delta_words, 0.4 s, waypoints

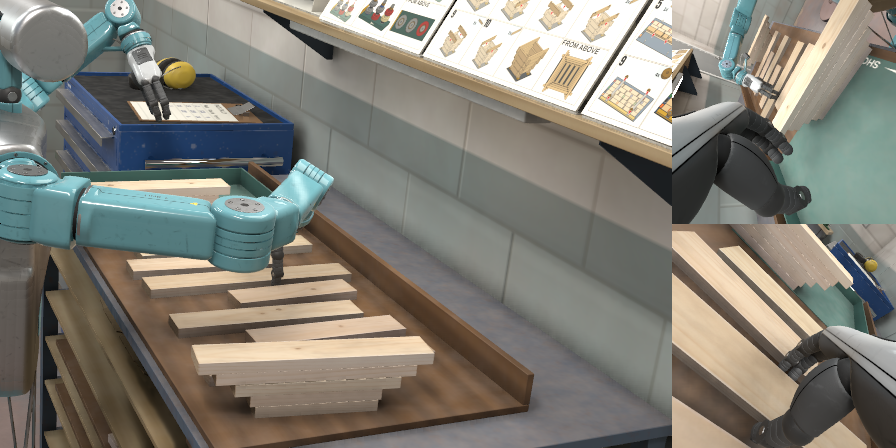R -61 664 1748, 0 100 0, -43 0 90, 64, tips 15 7 124, 22 86 125, 4 85 126. L -336 481 2162, 31 94 14, -42 0 91, 40, tips 15 -19 124, 21 -74 125, 4 -75 125. Base. Camera 696, 3 31 95, 100 -10 0

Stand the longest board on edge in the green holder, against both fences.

R down 2 away 1 tipaway 0 open 1t500500500i500500500m500503500 L right 0 open 1t500500500i500500500m500500500 B500500500
